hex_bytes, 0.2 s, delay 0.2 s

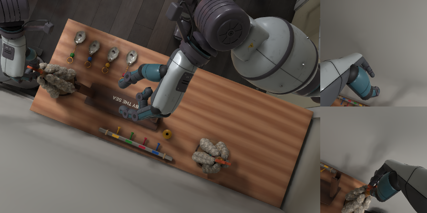R -408 890 187, 0 100 -1, -45 -1 -89, 1, tips 19 46 152, 33 67 154, 8 69 153. L -77 617 69, -81 59 -4, -4 1 100, 20, tips 22 -30 154, 23 -87 155, 9 -54 93. Base. Camera 1166, 0 100 8, 100 0 0

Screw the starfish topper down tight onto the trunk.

80580D8027F7808A60FFF800800800800800800800800800800800800800800800D47800800800800800800800800800800800800
